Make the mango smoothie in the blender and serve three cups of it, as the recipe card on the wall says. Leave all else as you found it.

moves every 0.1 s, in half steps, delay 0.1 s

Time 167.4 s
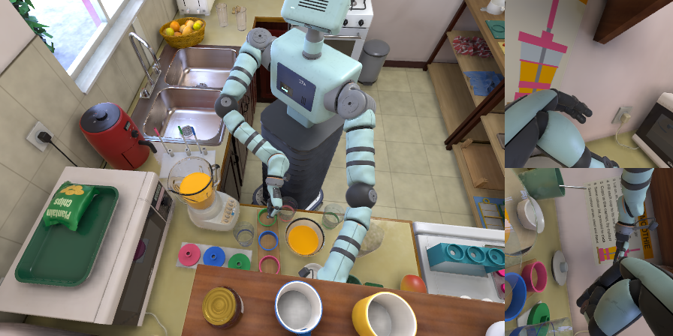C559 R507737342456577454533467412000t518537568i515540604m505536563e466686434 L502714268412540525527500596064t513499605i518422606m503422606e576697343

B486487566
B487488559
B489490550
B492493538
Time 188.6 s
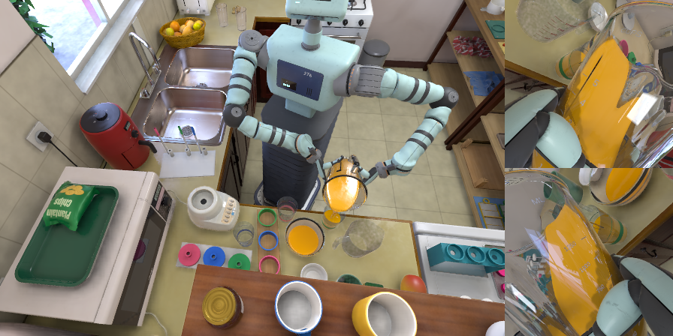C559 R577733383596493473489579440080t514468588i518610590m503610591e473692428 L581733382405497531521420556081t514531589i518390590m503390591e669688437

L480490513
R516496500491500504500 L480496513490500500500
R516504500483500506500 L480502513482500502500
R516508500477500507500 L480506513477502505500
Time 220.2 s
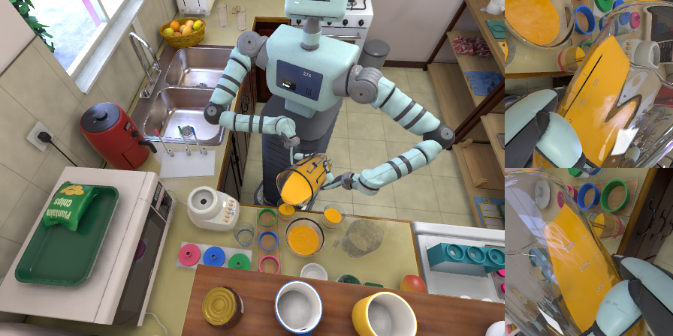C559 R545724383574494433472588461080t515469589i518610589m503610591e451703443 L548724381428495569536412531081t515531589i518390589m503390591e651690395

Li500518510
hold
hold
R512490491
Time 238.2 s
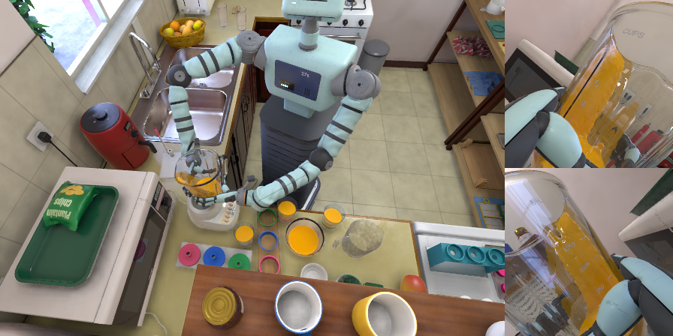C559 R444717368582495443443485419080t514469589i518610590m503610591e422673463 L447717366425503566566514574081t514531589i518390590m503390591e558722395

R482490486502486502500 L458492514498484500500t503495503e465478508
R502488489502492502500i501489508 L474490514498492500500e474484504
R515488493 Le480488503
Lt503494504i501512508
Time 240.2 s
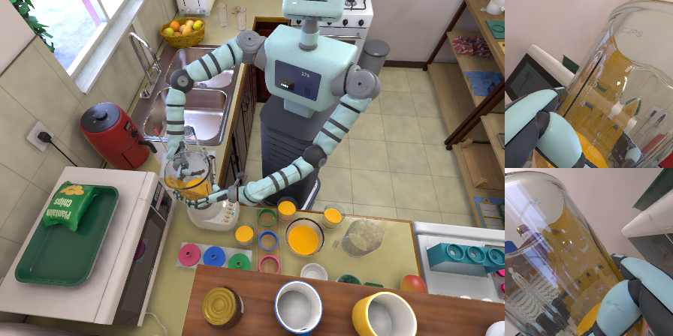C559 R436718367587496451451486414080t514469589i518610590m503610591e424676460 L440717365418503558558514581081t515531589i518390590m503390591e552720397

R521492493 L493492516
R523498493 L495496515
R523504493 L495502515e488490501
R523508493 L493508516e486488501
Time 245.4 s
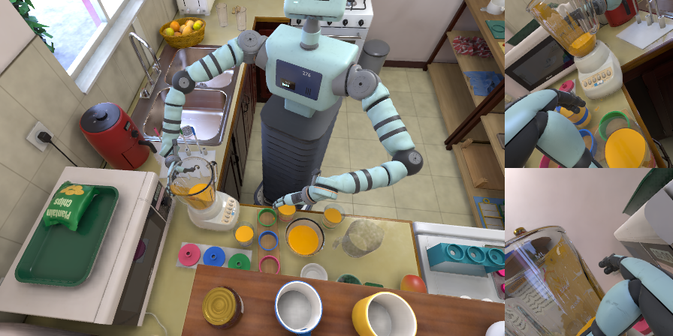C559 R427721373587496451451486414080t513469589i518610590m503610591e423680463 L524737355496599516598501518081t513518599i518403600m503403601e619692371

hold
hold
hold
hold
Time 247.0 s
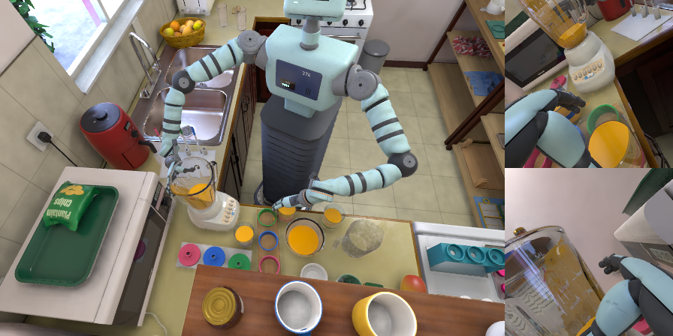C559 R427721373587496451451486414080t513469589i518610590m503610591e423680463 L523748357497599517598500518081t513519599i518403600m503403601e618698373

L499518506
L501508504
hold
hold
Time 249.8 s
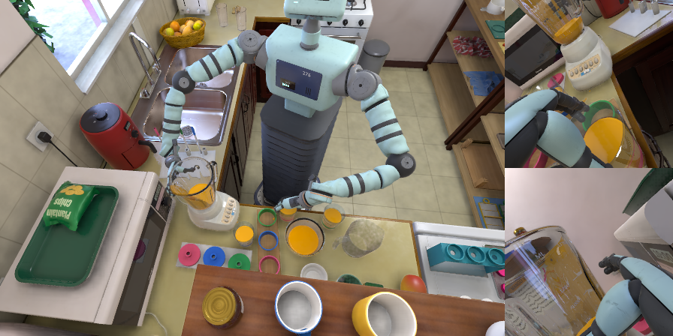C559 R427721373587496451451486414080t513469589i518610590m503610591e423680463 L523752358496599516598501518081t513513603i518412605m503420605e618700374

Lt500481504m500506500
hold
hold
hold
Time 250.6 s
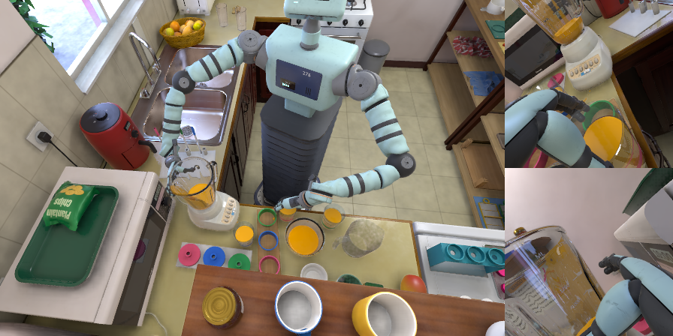C559 R427721373587496451451486414080t513469589i518610590m503610591e423680463 L523752358496599516598501518081t513510603i518412605m503420605e618700374

L500480502
L498464502
L494454501500498500500
L480452492500494500500
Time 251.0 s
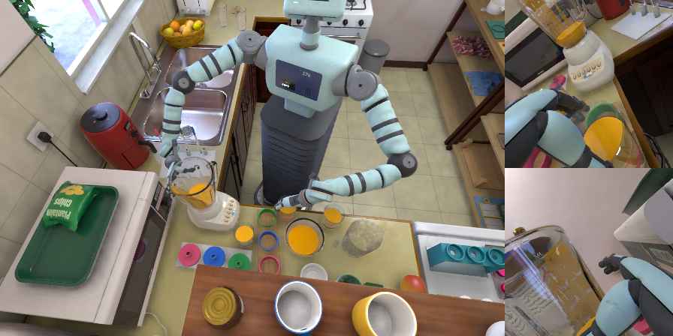C559 R427721372587496451451486414080t513469589i518610590m503610591e423680463 L523747357497599516598500518081t513509604i518412605m503420605e618698373

L467462481500488500500
L454474461500480500500t500485503i499510502m501508500
L446482443500474500500
L450484425498472500500
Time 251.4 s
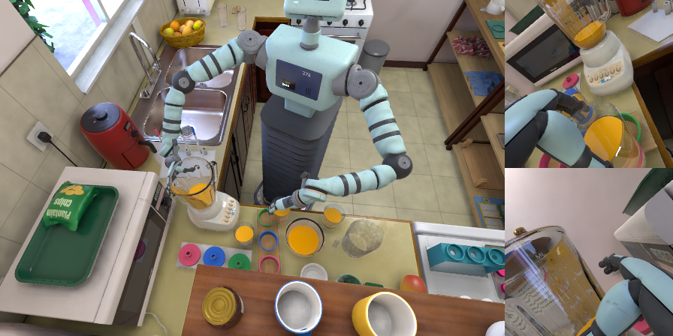C559 R427721373587496451451486414080t513469589i518610590m503610591e423680463 L516741352495599516596500527080t513509604i518413605m503420605e612695369

L460486417498472500500
L470486413498470500500
L477488409498470500500
L482490406498470500500
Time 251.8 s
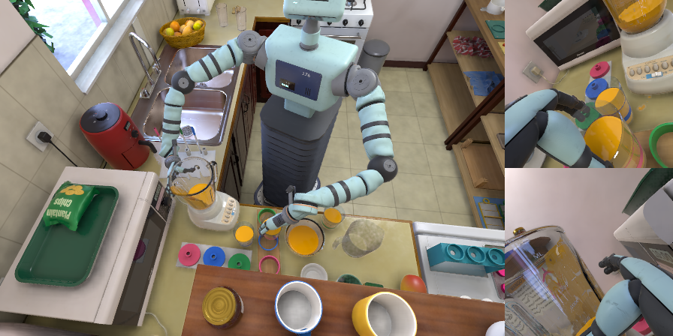C559 R427721373587496451451486414080t513469589i518610590m503610591e423680463 L506739331492599515587499550080t513509604i518414605m503420605e599694366

L487492407498470500500
L492496412498472500500i499507502
L496502421496474501500
L501504442496480501500
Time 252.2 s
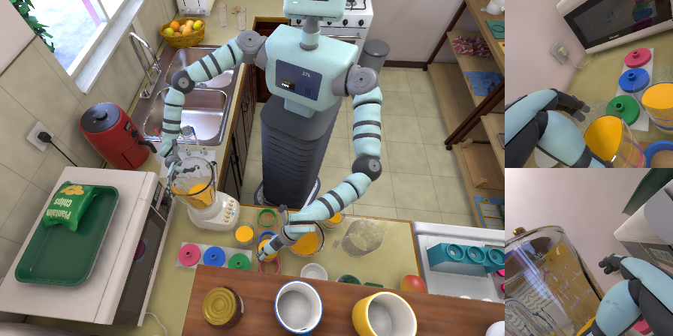C559 R427721373587496451451486414080t513469589i518610590m503610591e423680463 L502739311489598513574499567080t513509604i518413605m503419605e585692366

L505502466498488500500
L505498487
hold
hold
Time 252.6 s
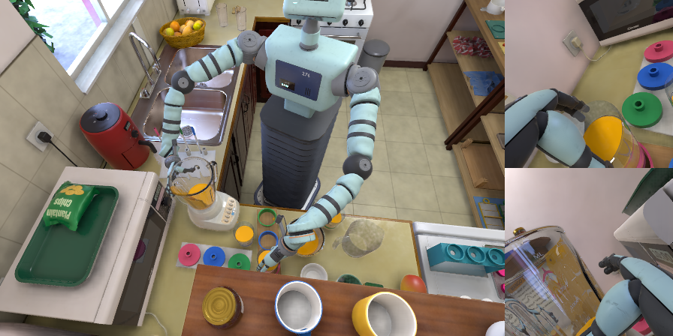C559 R427721373587496451451486414080t513469589i518610590m503610591e423680463 L502740304488599512569500572080t513509604i518413605m503419605e578691366

hold
L507500503
L509506502t499487503
L506514501
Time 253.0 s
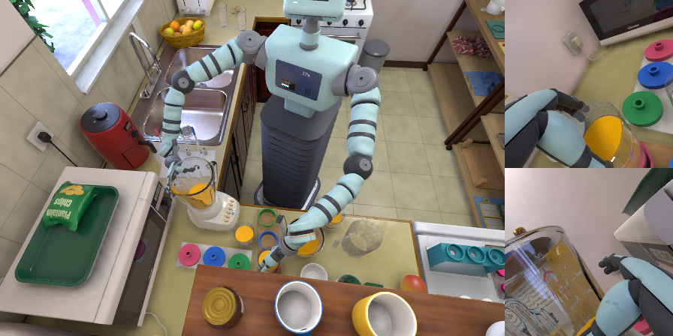C559 R427721373587496451451486414080t513469589i518610590m503610591e423680463 L503741304488599512569500572080t513509604i518413605m503419605e578691366

L505522503
L503526505
L503524503t500485503m500509500
L503518503
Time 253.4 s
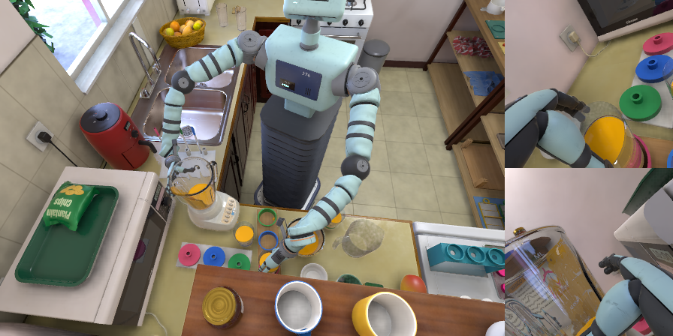C559 R427721373587496451451486414080t513469589i518610590m503610591e423680463 L504747304488599512569500572080t512510604i517414605m503420606e577693367

L501512504498500500500
hold
hold
hold
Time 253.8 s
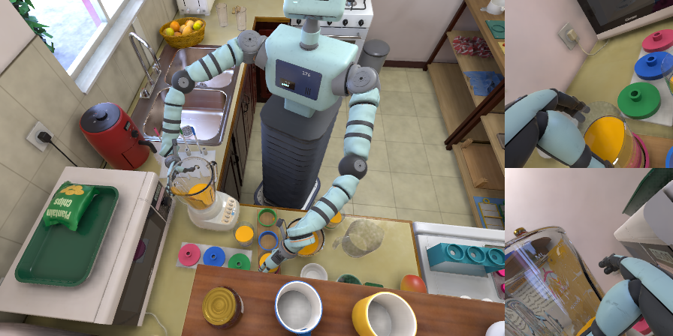C559 R427721373587496451451485414080t513469589i518610590m503610591e423680463 L503749304488599511569500572079t512509604i517414605m503420606e575695368

hold
L502496502
hold
hold
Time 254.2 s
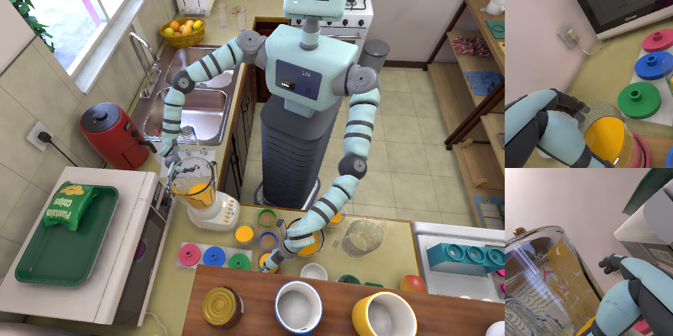C559 R427721373587496451451486414080t513469589i518610590m503610591e423680463 L503749304488599511569500572079t512509604i517414605m503420606e575694368

hold
L503494503
hold
hold
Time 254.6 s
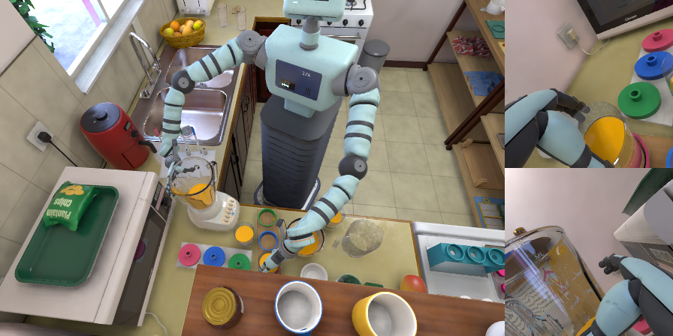C559 R427721373587496451451486414080t513469589i518610590m503610591e423680463 L503749304488599511569500572079t512509604i517414605m503420606e575694368

hold
hold
hold
hold
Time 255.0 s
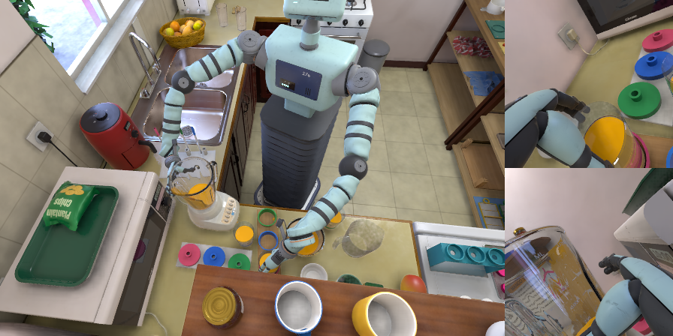C559 R427721373587496451451486414080t513469589i518610590m503610591e423680463 L503749304488599511569500572079t512509604i517414605m503420606e575694368

hold
L503496503500500500500t500489503i500506502m501507500
L503500503t500496501i500502501m500503500
L503504503t500501500i500501500m500499500
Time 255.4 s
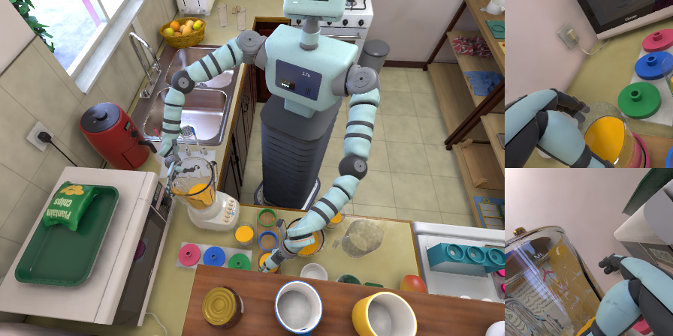C559 R427721373587496451451486414080t513469589i518610590m503610591e423680463 L503749304488599511569500572080t512510604i518413605m503420606e575694368

L505504505i500501500
Lt500501499i499500500m500498500
Lt500502499i500499500m500497500
L505504503500500500500t500505497i499495497m500493500
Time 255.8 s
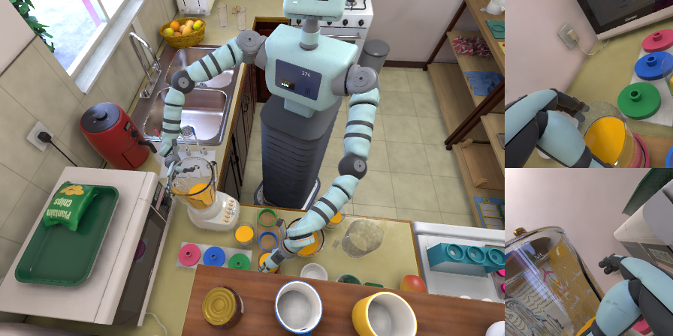C559 R427721373587496451451486414080t513469589i518610590m503610591e423680463 L503749304488599511569500572081t513512603i518412604m503419606e575695368

L505502503t502510494i500490493m500483494
Lt499508495i500489492
Lt500504498i500490492
Lt500499500i500497498
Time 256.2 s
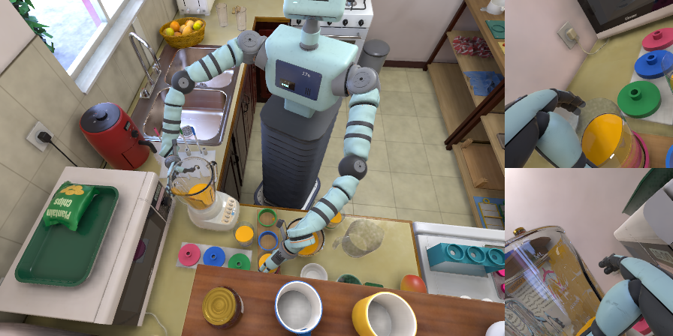C559 R427721373587496451451486414080t513469589i518610590m503610591e423680463 L503750304488599511569500572081t513521597i518402598m503403601e575695368

Lt502499501i500501502
Lt501499500i500503503m501500500
L501494504t499500500
hold
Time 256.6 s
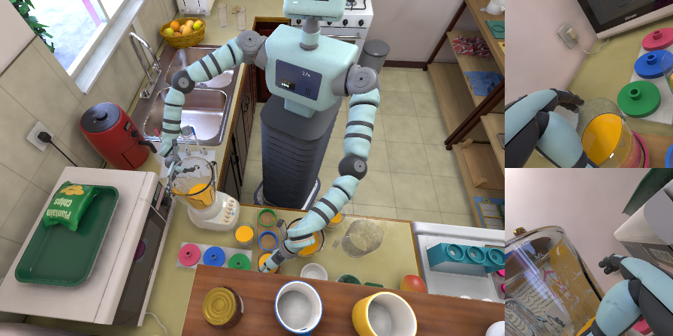C559 R427721373587496451451486414080t513469589i518610590m503610591e423680463 L504750304488599511569500572081t514520598i518401599m503401600e575695368

L503494503
L505494503
L505490503
L503482503
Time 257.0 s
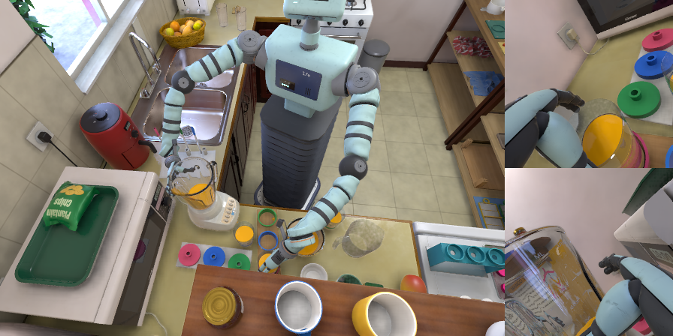C559 R427721373587496451451486414080t513469589i518610590m503610591e423680463 L504750304488599511569500572081t512519598i518401599m504402600e575695368

L502468502
L504456501
L501450506500502500500
L495448513500504500500
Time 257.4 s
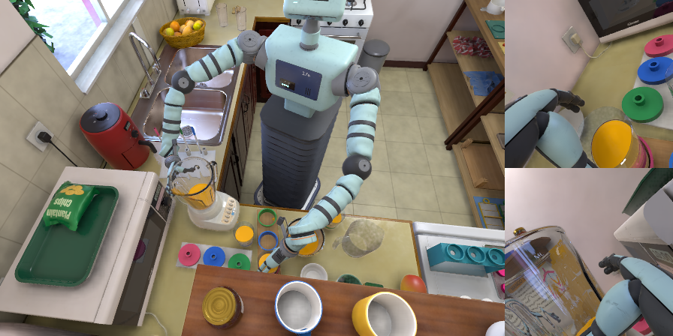C559 R427721373587496451451486414080t513469589i518610590m503610591e423680463 L504743303488599511569500572081t512519598i518401599m504402600e578693367

L480460529502510502500
L461478546502516502500
L443494566502522502500
L432502581502526502500
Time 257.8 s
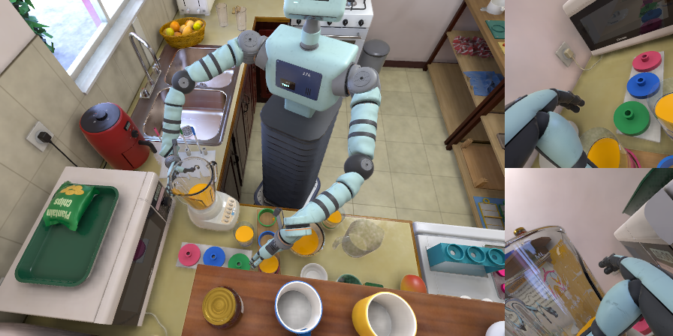C559 R427721373587496451451486414080t513469589i518610590m503610591e423680463 L497736311489598513576500565081t512519598i518401599m504402600e578690366

L434506579502526502500
L444506568502522502500
L462502550502516502500
L480500531500510502500
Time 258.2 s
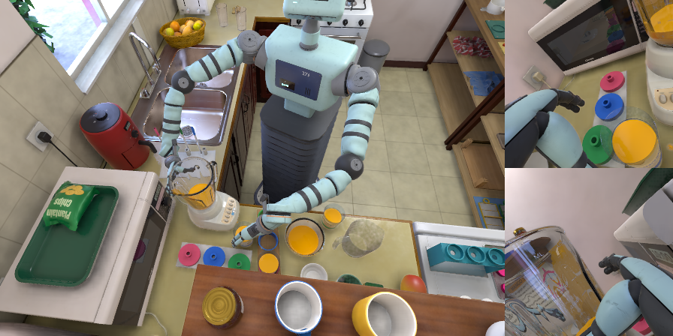C559 R427721373587496451451486414080t513469589i518610590m503610591e423680463 L483738327491598517586499551081t512519598i518401599m504402600e572693368

L493498516
L501498506500502502500
hold
L502496502
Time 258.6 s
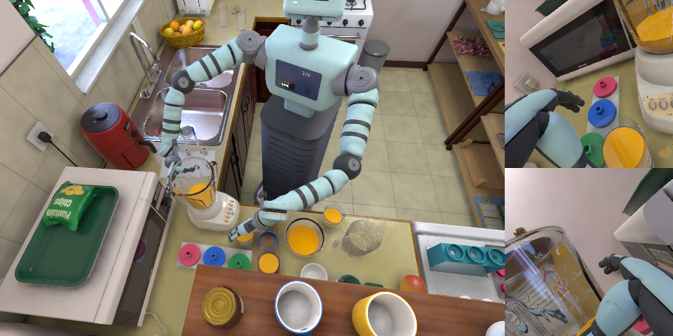C559 R427721373587496451451486414080t513469589i518610590m503610591e423680463 L481738330490598517588500548081t512519598i518401599m504402600e570694369

hold
L501506504
L501516506
L500528508
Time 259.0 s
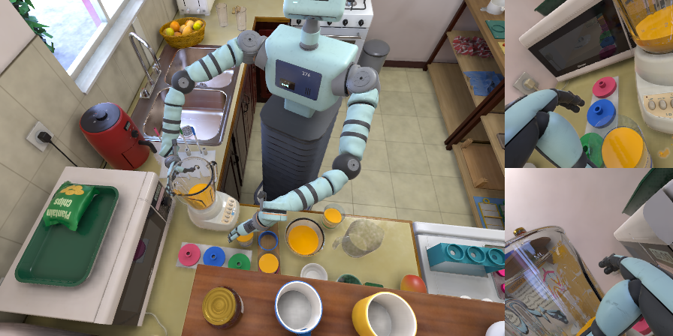C559 R427721373587496451451486414080t513469589i518610590m503610591e423680463 L481740330490598517588500548081t512519598i518401599m504402600e570694369

L498538511
L498540511
L500536508
L500528508
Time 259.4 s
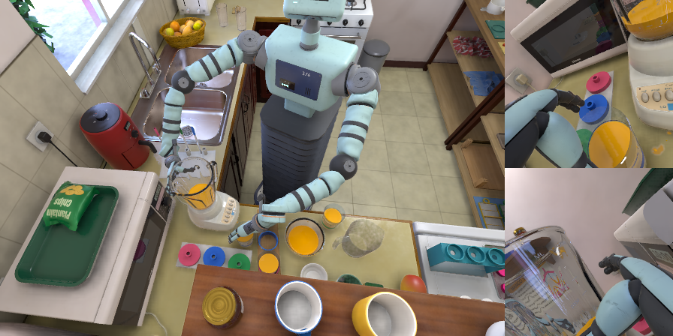C559 R427721373587496451451486414080t513469589i518610590m503610591e423680463 L480748331490598517588500548081t512519598i518401599m504402600e569698371

L501518506
L501506504
hold
L503496503
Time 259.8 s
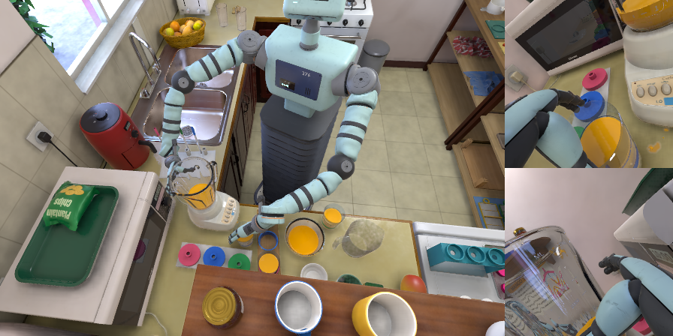C559 R427721373587496451451486414080t513469589i518610590m503610591e423680463 L480752332490598517588500548081t512519598i518401599m504402600e567700373

hold
Lt500499501i500504502m500502501
Lt500496502i500507504m500505503
hold
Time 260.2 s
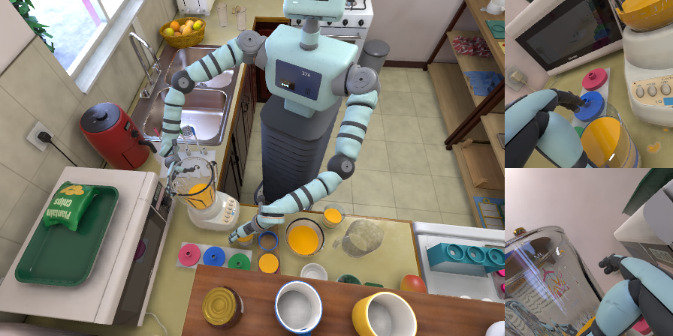C559 R427721373587496451451486414080t513469589i518610590m503610591e423680463 L480752332490598517588500548081t512519599i518403600m504402600e567700373

Li500505503m500504503
Lt500498501i500506503m500504503
Lm500505502
Lt500498501i500501500m500506501
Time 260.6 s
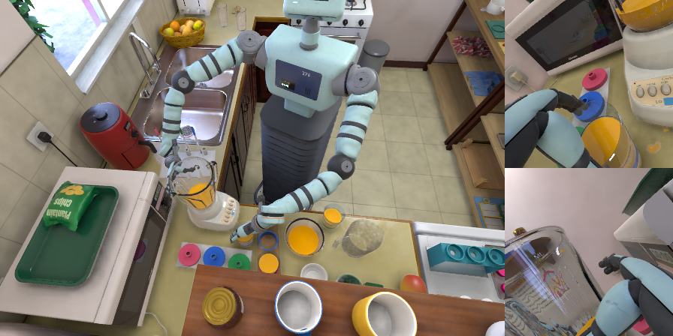C559 R427721373587496451451486414080t513469589i518610590m503610591e423680463 L480752332490598517588500548081t512515601i518409604m504408604e567700373

Lt500496503m500506501
Lm500505500
Lt500495502m500506500
Lt500498501
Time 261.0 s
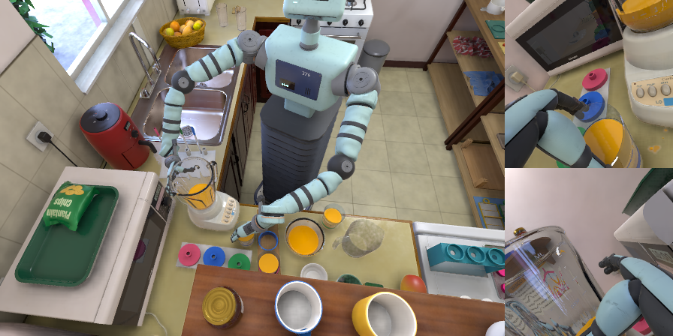C559 R427721373587496451451486414080t513469589i518610590m503610591e423680463 L480752332490598517588500548081t512515601i518411604m504414605e567700373

Lm500505500
Lm500506500
hold
Lt501489504i500504502m500501501
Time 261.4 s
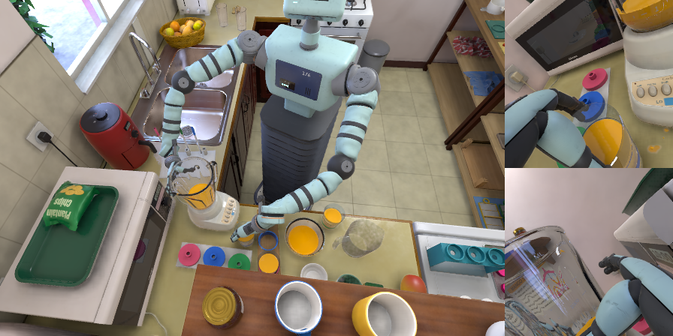C559 R427721373587496451451486414080t513469589i518610590m503610591e423680463 L480752332490598517588500548081t512516601i517410604m504419605e567700373

Lt501482505i500508502m500502500
Lt501476506i500511503m500504500
Lt500480505m500507500
Lt500483504i500510503m500509500
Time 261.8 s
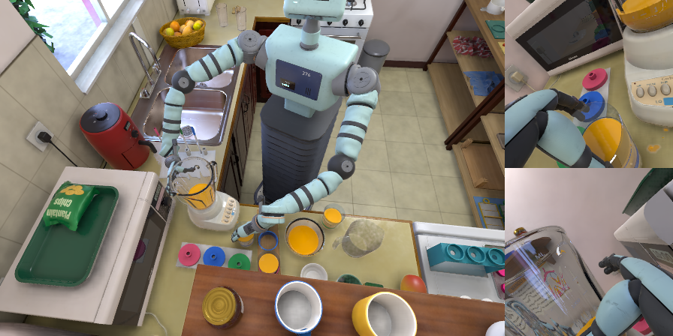C559 R427721373587496451451485414080t513469589i518610590m503610591e423680463 L480752332490598517588500548081t513510603i518412605m504418605e567700373

Lt500485503i499513503
Li499513503
hold
hold
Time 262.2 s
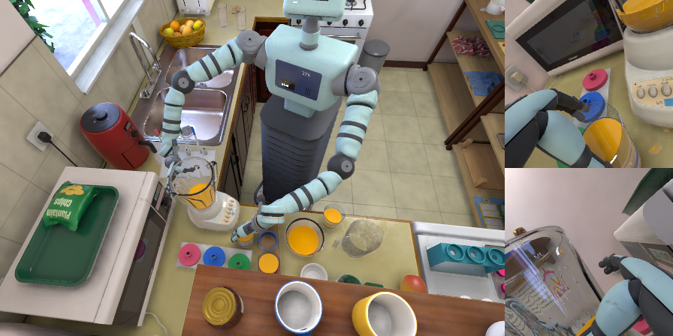C559 R427721373587496451451486414080t513469589i518610590m503610591e423680463 L480752332490598517588500548081t512510603i518414605m503419605e567700373

hold
hold
L505492503
L505484503e500486492
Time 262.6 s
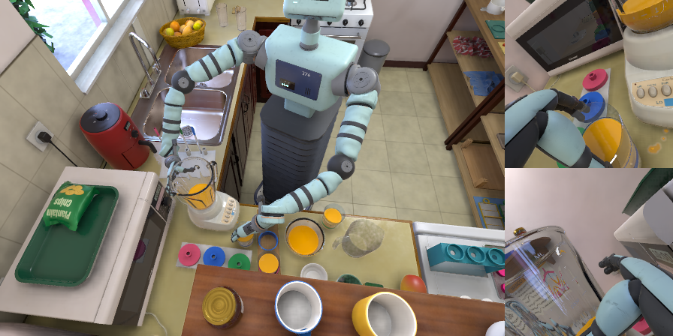C559 R427721373587496451451486414080t513469589i518610590m503610591e423680463 L480752332490598517588500548080t512509604i518414605m503419605e567700373

L502468502e502480489
L506454501
L518448500
L534450496500502500500
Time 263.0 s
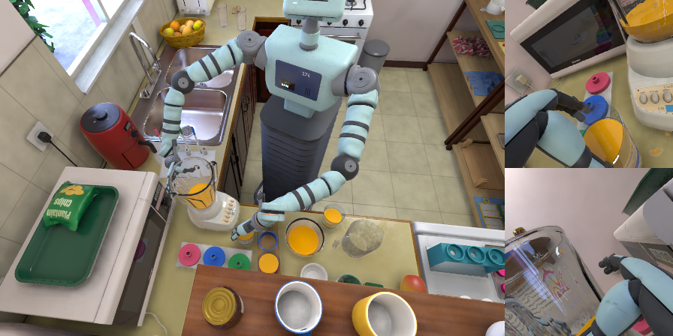C559 R427721373587496451451486414080t513469589i518610590m503610591e423680463 L481745332490598517588500548079t512509604i517415605m503419605e570697371

L554462496502504500500
L573474496502506500500
L579486496500506500500
L575494497500506500500t499486503i500507502m501508500
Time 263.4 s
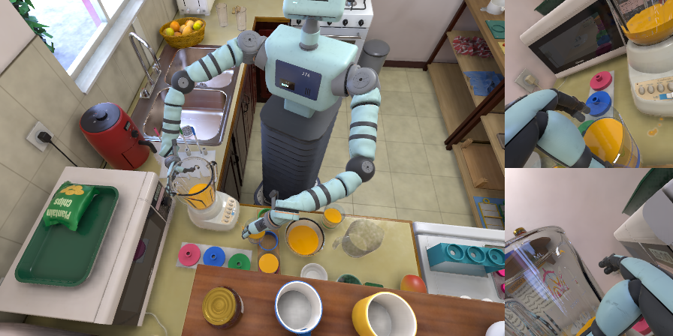C559 R427721373587496451451486414080t513469589i518610590m503610591e423680463 L493739331491598517589500545079t512509604i517415605m503419605e581695367

L553500500502506500500
L531504503
L515502503
hold
